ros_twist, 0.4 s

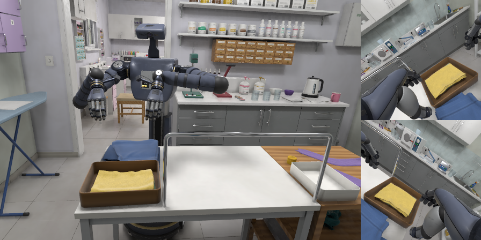R 562 -77 286, 8 17 -98, 91 39 14, 70, tips 15 4 124, 21 89 126, 4 89 125, -13 90 121, -27 88 110. L 497 127 286, 17 -10 -98, -96 -25 -14, 70, tips 15 -4 124, 21 -89 125, 4 -89 125, -12 -90 122, -27 -90 109. Base. Camera 1496 482 614, -93 -19 -31, -21 98 4

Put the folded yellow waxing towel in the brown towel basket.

right_twist: {linear: {x: 0.001, y: 0.000, z: 0.000}, angular: {x: 0.00, y: 0.00, z: 0.00}}
right_gripper: {position: 0.070}
right_thumb: {thumb_x: 0.000, thumb_y: 0.000, thumb_z: 0.000}
right_index: {index_x: 0.000, index_y: 0.000, index_z: 0.000}
right_middle: {middle_x: 0.000, middle_y: 0.000, middle_z: 0.000}
right_ring: {ring_x: 0.000, ring_y: 0.000, ring_z: 0.000}
right_little: {little_x: 0.000, little_y: 0.000, little_z: 0.000}
left_twist: {linear: {x: -0.001, y: 0.001, z: 0.001}, angular: {x: 0.00, y: 0.00, z: 0.00}}
left_gripper: {position: 0.070}
left_thumb: {thumb_x: 0.000, thumb_y: 0.000, thumb_z: 0.000}
left_index: {index_x: 0.000, index_y: 0.000, index_z: 0.000}
left_middle: {middle_x: 0.000, middle_y: 0.000, middle_z: 0.000}
left_ring: {ring_x: 0.000, ring_y: 0.000, ring_z: 0.000}
left_little: {little_x: 0.000, little_y: 0.000, little_z: 0.000}
cmd_vel: {linear: {x: 0.000, y: 0.000}, angular: {z: 0.000}}
